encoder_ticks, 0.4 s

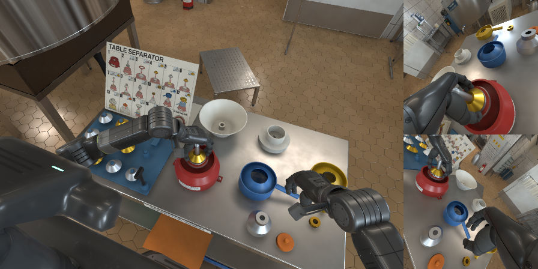R joints 105 89 -96 124 89 -57 6, 398 -329 194, 1 0 -100, 86 50 1, 26, tips 15 26 124, 24 67 125, 7 67 125, -10 41 66, -21 40 59. L joints 55 21 -52 106 47 -82 19, 471 -6 111, -3 -1 -100, -71 71 1, 56, tips 16 -10 125, 23 -81 126, 6 -80 125, -9 -40 63, -21 -39 57. Torso joints 257. Base. Camera 62 -188 810, 56 23 -79, 39 -92 1
3244,3062,951,3462,3060,1404,2114,26,15,26,124,24,67,125,7,67,125,-10,41,66,-21,40,59,2674,2283,1456,3255,2579,1116,2260,56,16,-10,125,23,-81,126,6,-80,125,-9,-40,63,-21,-39,57,257,0,0,2048

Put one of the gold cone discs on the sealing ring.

3244,3062,951,3462,3060,1404,2114,26,14,27,124,25,68,125,7,67,125,-10,41,65,-21,40,59,2674,2283,1455,3254,2580,1115,2260,55,16,-10,125,22,-81,126,6,-80,125,-10,-40,63,-21,-39,56,257,0,0,2048
